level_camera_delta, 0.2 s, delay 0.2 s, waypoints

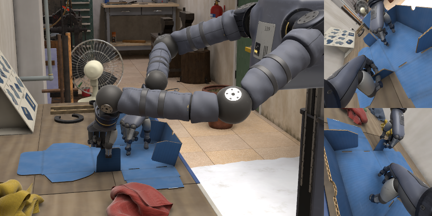R -78 535 1611, 0 100 0, -66 0 -75, 42, tips 14 8 125, 14 87 126, 6 44 72, -10 41 64, -21 40 58. L -159 509 1446, -9 100 -1, 22 1 -98, 0, tips 18 -37 105, 19 -51 106, 6 -45 72, -10 -40 63, -21 -39 57. Base. Camera 1372, 0 24 97, 100 0 0

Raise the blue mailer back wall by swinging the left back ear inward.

R502521505502500499507t501495500i501503500m500500500r500500500l500500500 L498501499500500500500t504474480i506524480m500500497r500500498l501499498 B500500500
